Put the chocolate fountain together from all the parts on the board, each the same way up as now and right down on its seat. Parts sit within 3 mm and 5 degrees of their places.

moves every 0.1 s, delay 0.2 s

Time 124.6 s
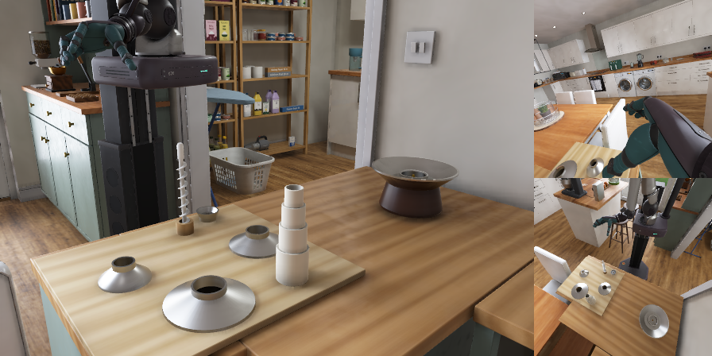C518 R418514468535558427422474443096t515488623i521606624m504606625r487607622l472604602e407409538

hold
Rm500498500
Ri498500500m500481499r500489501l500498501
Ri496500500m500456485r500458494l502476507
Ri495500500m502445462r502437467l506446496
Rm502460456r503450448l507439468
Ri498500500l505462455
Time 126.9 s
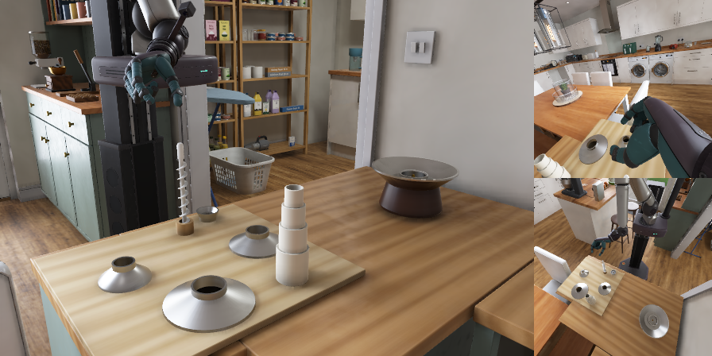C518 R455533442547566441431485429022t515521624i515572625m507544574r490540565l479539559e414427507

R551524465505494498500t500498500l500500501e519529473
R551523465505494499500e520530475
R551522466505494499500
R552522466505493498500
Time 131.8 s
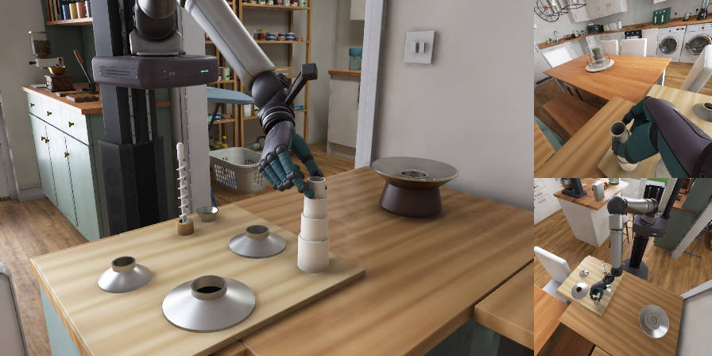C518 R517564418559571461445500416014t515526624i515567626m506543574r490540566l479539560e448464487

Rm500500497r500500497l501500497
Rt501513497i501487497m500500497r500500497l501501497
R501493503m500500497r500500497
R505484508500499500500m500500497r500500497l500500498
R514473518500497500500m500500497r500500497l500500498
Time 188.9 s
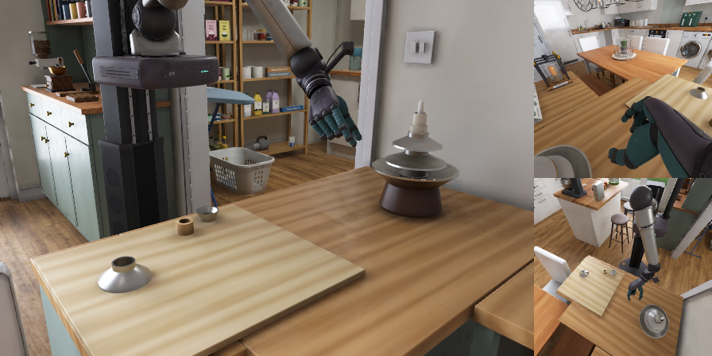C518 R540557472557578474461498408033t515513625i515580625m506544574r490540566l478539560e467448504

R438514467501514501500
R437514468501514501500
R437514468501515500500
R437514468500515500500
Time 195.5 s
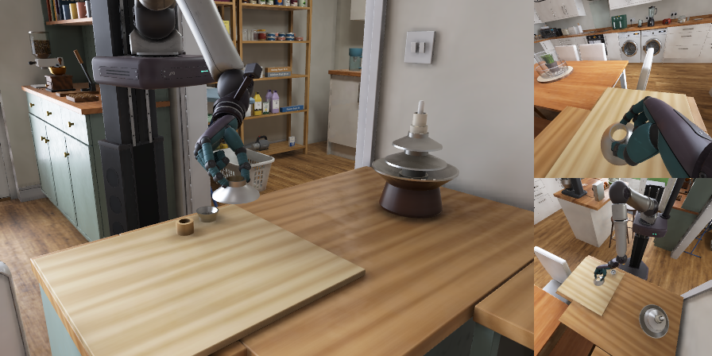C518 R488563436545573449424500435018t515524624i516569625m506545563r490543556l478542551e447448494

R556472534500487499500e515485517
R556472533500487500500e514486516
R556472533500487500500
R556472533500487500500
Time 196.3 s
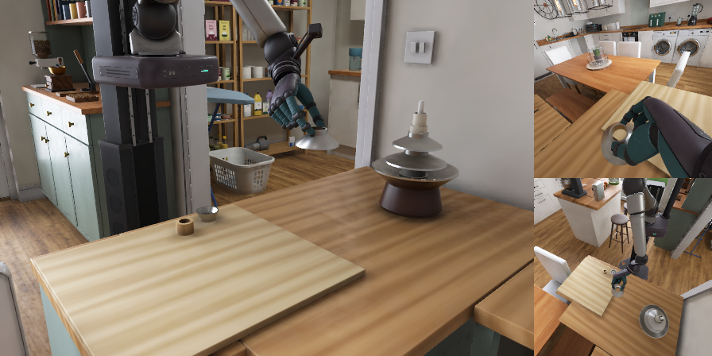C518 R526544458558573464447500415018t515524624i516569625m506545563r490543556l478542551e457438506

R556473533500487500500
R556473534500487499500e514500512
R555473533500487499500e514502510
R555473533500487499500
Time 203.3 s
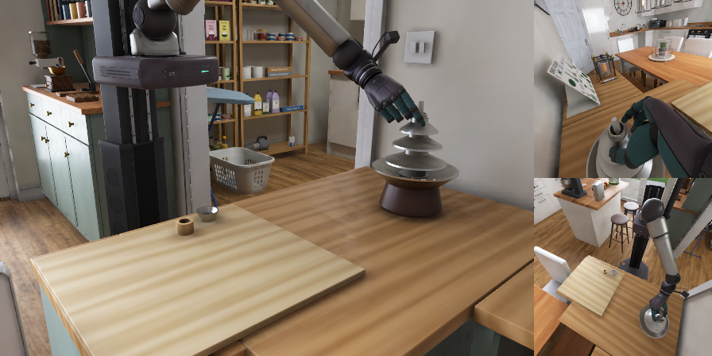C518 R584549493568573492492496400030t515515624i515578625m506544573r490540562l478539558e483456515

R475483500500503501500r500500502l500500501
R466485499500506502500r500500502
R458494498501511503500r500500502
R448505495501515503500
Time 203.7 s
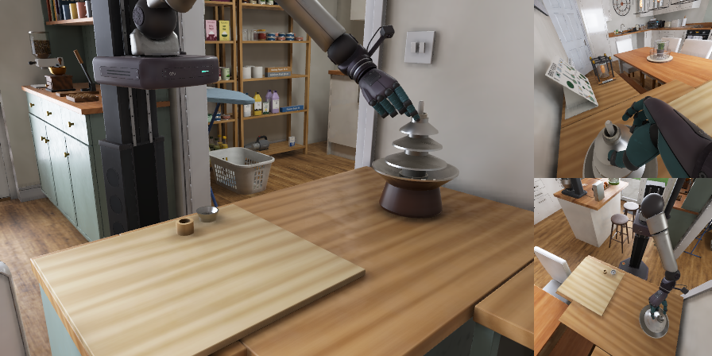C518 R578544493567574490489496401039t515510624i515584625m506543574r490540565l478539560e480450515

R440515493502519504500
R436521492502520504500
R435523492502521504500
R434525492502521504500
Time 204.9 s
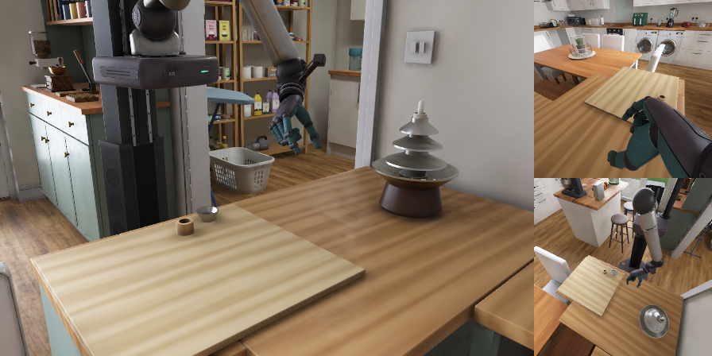C518 R515565485542580457430499429039t515509624i515584625m506543574r490540566l478539560e472451507

R434525494499521498500
R433525494498521498500e491522480
R434525494497520498500
R435526494497521498500
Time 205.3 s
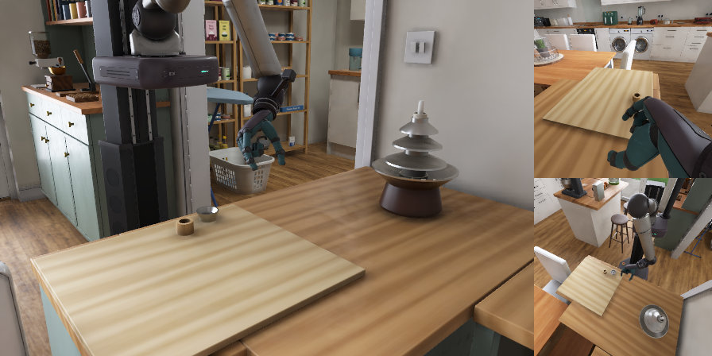C518 R493574482532579447415500447039t515509624i515584625m506543574r490540566l478539560e470456502

R440527493497520499500
R446527492497518499500
R457525491497515499500
R468520493498511499500
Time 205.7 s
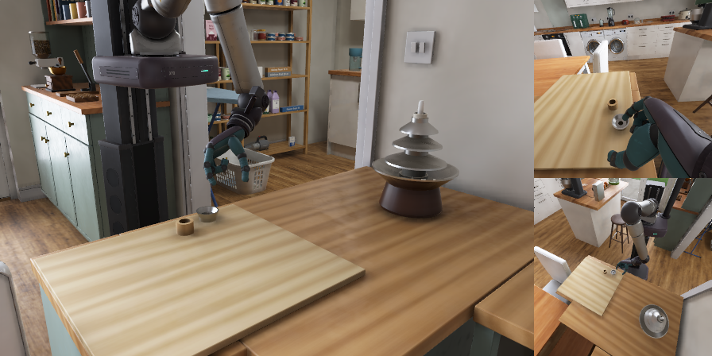C518 R472582479521576438405500468039t515509624i515584625m506543574r490540566l478539560e467465496

R480513495499508499500
R490507498
hold
hold
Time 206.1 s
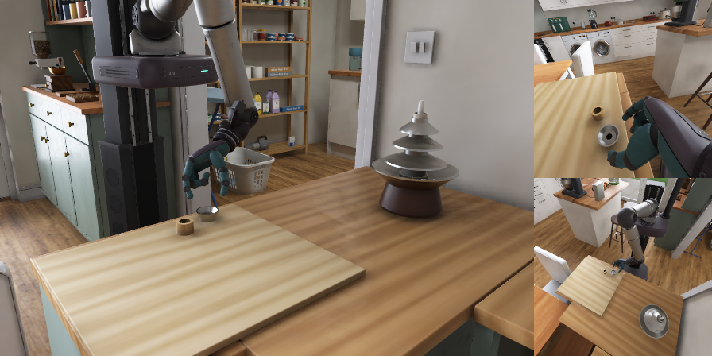C518 R464588477515575435402500478039t515509624i515584625m506543574r490540566l478539560e465470493

hold
R499499500
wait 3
R500500501
hold
hold
R501505495
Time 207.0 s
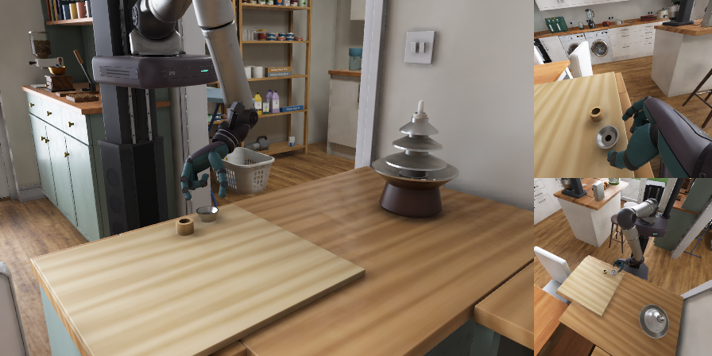C518 R464588477514575435402500479039t515509624i515584625m506543574r490540566l478539560e465471493

R502511490
R502516485
R503518484t500505500i500494500
R502516486
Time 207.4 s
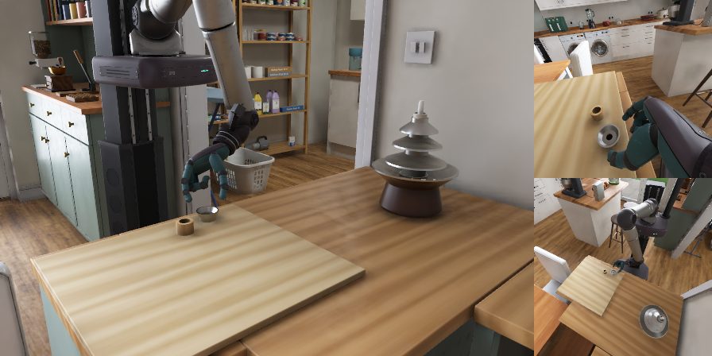C518 R464590475514575435402500479039t515509624i515584625m506543574r490540566l478539560e465473492

R502513489i500495500
R500508493t500504500i500495500
R500505496i500495500
Rt500504500
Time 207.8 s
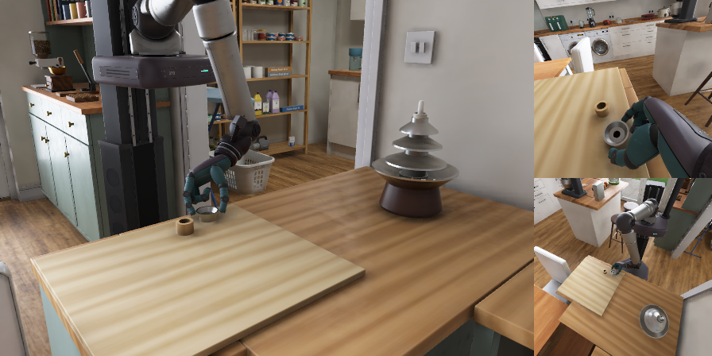C518 R465596471514575435402500479032t515514624i515578625m506543574r490540566l478539560e465477491

Rt500504500i500496500
Rt500504500i500496500
Rt500504500i500496500
Rt499500500i500499500
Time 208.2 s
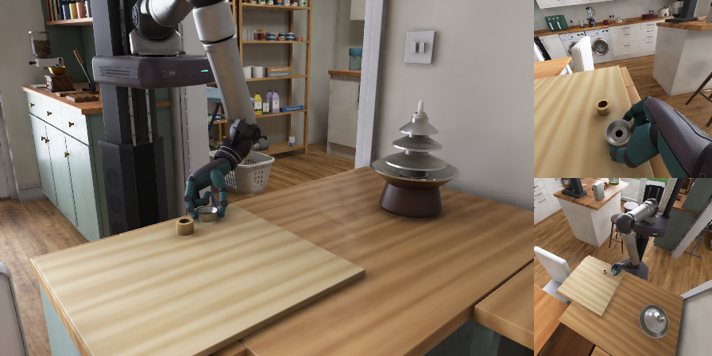C518 R465597470514575435402500479025t515518624i515573625m506543574r490540566l478539560e465478491

Rt500507499i501494499m500500499r500500499l501500499
Rt500513497i501487497m500500497r500500497l501500497
Rt501517496i502483496
Rt501510498i501489498m500500497r500500497l501500497
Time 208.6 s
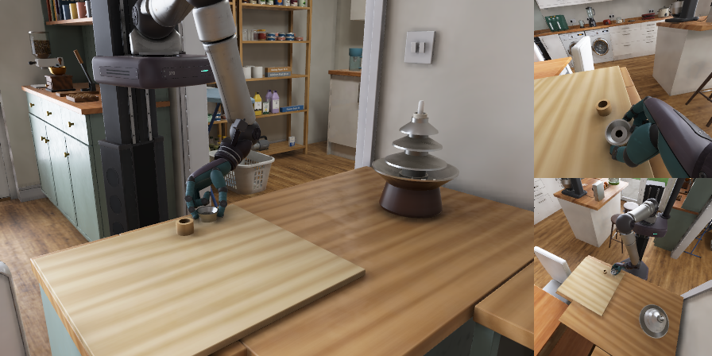C518 R465597470514575435402500479022t515520624i515571625m507543573r490540565l479539559e465478491

Rt501506499i501493499m500500497r500500497l501501497
R503493501499499500500m500500497
R508483502499498500500m500500497r500500497l500500498
R517473504500495500500m500500497l500500498e501478506
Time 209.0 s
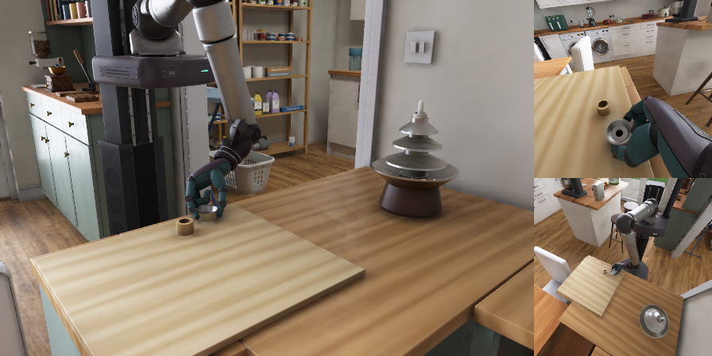C518 R465597470514575435402500479021t515521624i515570625m507543569r490540561l479539555e465477491

R526468506500491500500e503473509
R535466509500486500500m500500497r499501498l500501499e507471513
R542465510500481500500e509469516
R548464511500479500500e509468518
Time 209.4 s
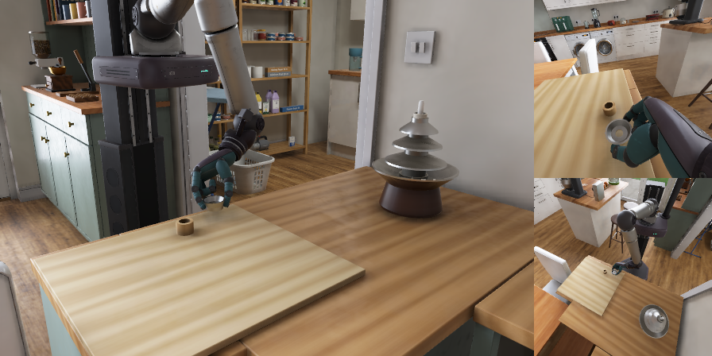C518 R472588471519574436404500472021t515521624i515570625m507543566r491540559l479540553e466469494

R553463512500479500500m500501499r500501499l500501499
R556463512500479500500
R558463512500479500500
R557463512499479500500
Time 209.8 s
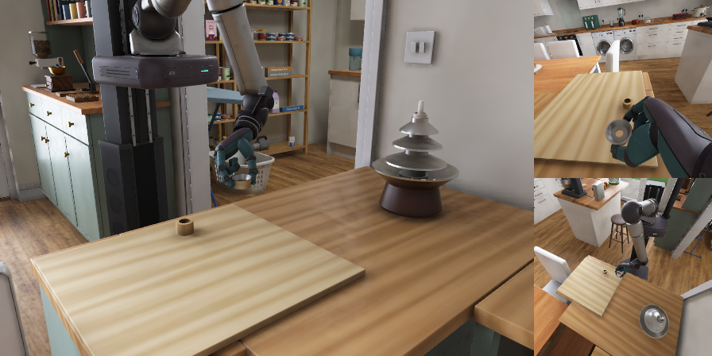C518 R489576475533575442413500451021t515521624i515570625m507544564r490541557l478541552e469458500

R558463512499479499500
R558464511500480499500t501507499i501492498r500501499
R559464511500480499500i501493499
R559465510500480500500i501492498
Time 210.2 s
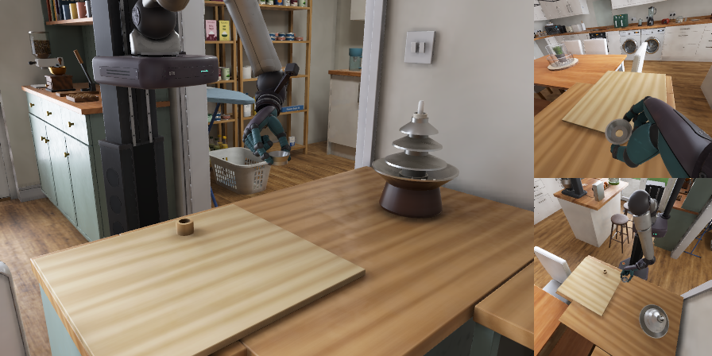C518 R509564479546574451427500431021t515521624i515570625m507544563r490542557l478541552e470449507

R560465511500479500500i500493499
R560465510500480500500e496485510
R560466510500480500500i501493499
R560467510500480499500t500508499i501491498
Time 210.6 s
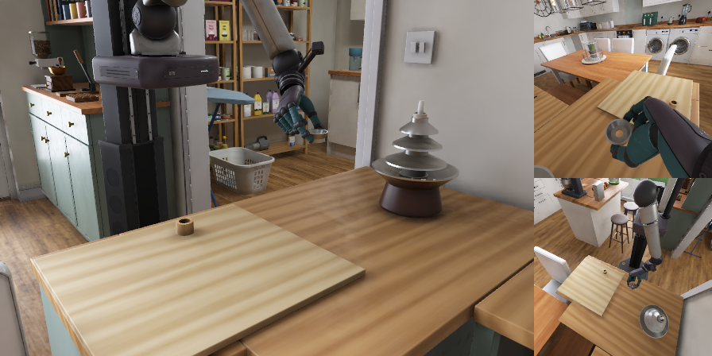C518 R530553483556575464445500416021t516521624i515570625m507544563r490542556l478541552e470442512

R561467510500480499500t500510499i502489498
R562468510500480499500t501512498i502487497m500501499
R562468509500480499500t501514498i502486497l500501499
R559470508500479499500t501516497i502485496
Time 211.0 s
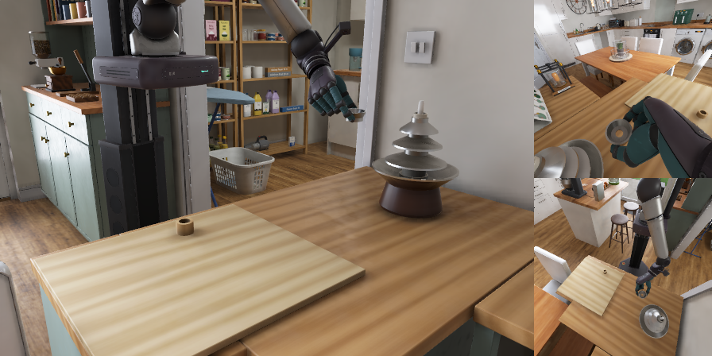C518 R551542487562575477466500406021t515521624i515570625m507544563r490542556l478541552e470439515

R555473508500477499500i502484496
R549478506499479500500t501516496
R543484505500483500500
R535492505500488499500
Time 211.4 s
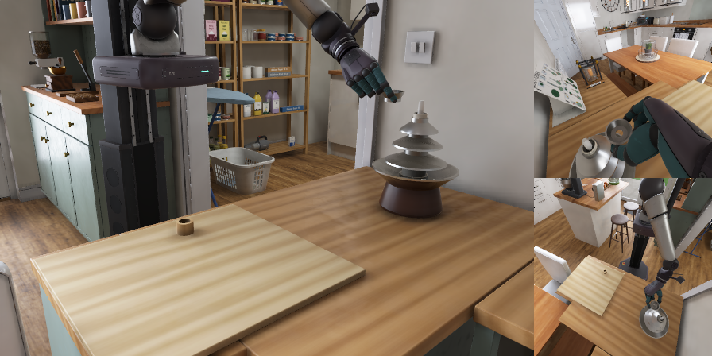C518 R571533490566575493490500401020t515522624i515569625m507545563r490542556l478542551e471440516

R526501504500492499500
R516509503500495499500t501513498i502487497r500501500
R508512501t501507499i501492498
R502511500t501506499i501494499
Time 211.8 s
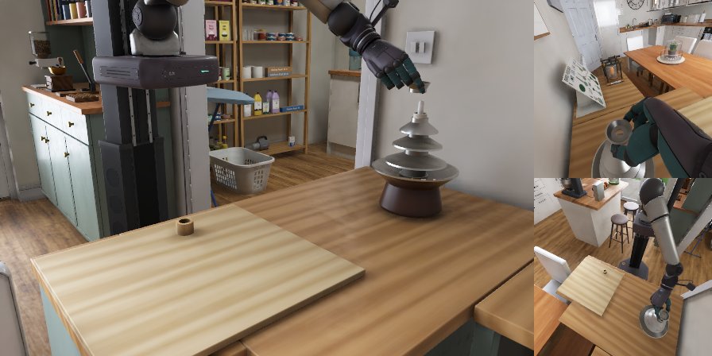C518 R583531492567575502504500400020t515522624i515569625m507545563r490543556l478542551e474443515

R499507500m500500501
Rl501499501
hold
hold
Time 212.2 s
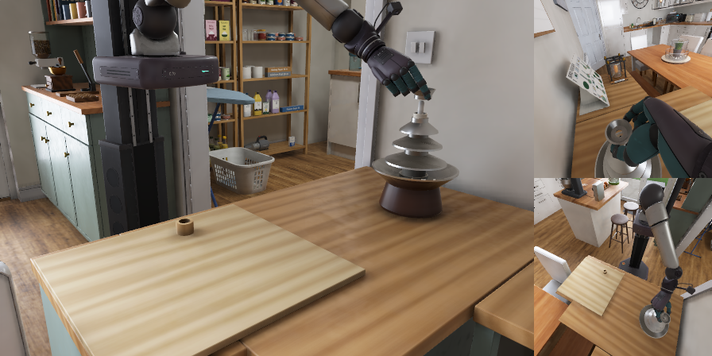C518 R585534492567574504505500400021t515521624i515570625m507545563r490543556l478542551e476446515

hold
hold
hold
R497499499
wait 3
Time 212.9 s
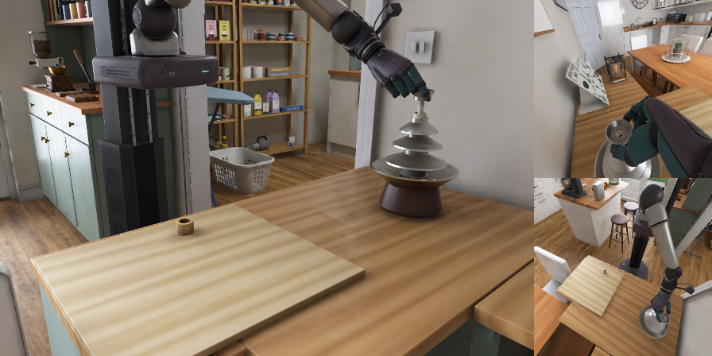C518 R585535492567574503505500400021t515521624i515570625m507545563r490543556l479541551e476446515

hold
R499500501498500500500
R498501502495500500500
R498503502
R498505502497500500500
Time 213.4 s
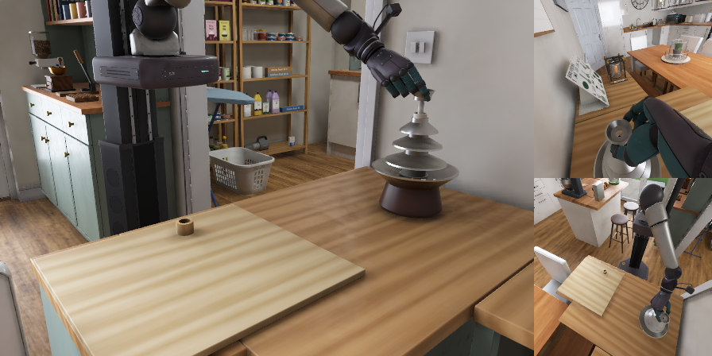C518 R585535492567574502505498400021t515521624i515570625m507545563r490543556l479541551e476446515

R499506501
R499506500
R499506500
R498506500
